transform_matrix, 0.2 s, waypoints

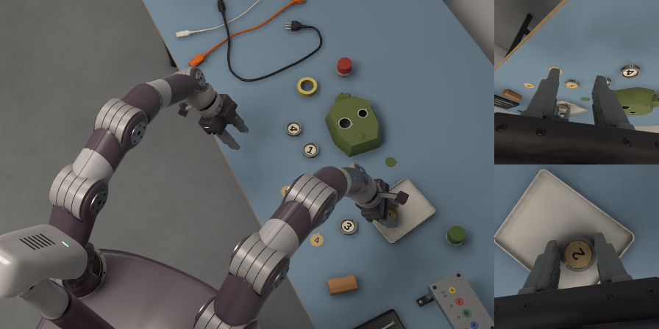R 532 -408 26, 14 -48 -87, -96 -26 -1, 44. L 552 23 121, -3 -50 -86, 100 -3 -2, 43. Camera -132 -439 1692, 36 24 -90, 40 -91 -8
right matrix: 0.225 -0.965 0.137 0.532 -0.836 -0.263 -0.482 -0.408 0.501 -0.006 -0.865 0.026; gripper: 0.044
left matrix: 0.017 0.999 -0.035 0.552 0.865 -0.032 -0.501 0.023 -0.502 -0.022 -0.865 0.121; gripper: 0.043

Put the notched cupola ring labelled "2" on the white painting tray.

right matrix: 0.227 -0.964 0.135 0.532 -0.836 -0.264 -0.481 -0.408 0.500 -0.004 -0.866 0.024; gripper: 0.059
left matrix: 0.016 0.999 -0.035 0.552 0.865 -0.032 -0.500 0.023 -0.501 -0.022 -0.865 0.121
